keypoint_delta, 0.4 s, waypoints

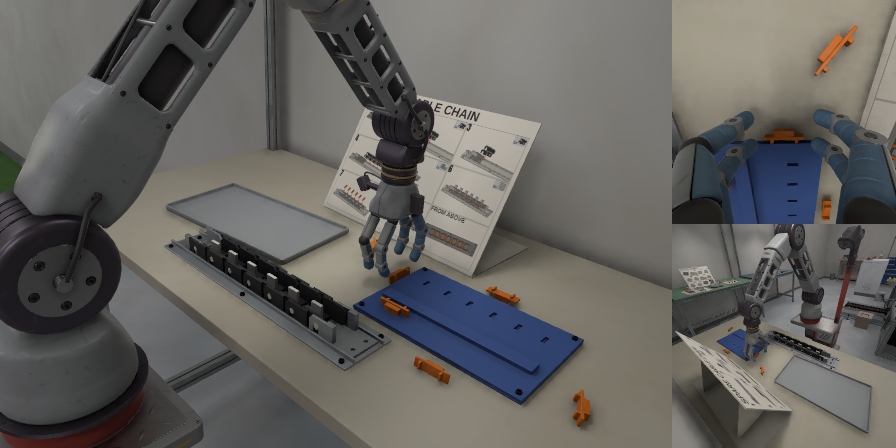R 114 466 868, 0 100 -1, 71 0 71, 65, tips 18 -41 146, 18 41 146, -18 41 147, -18 -41 147. Base. Camera 1341, 1 42 91, 100 -3 0

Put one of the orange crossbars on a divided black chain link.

R501516500505500504495500494t500505500i500495500m500495500r500505500 B500500500
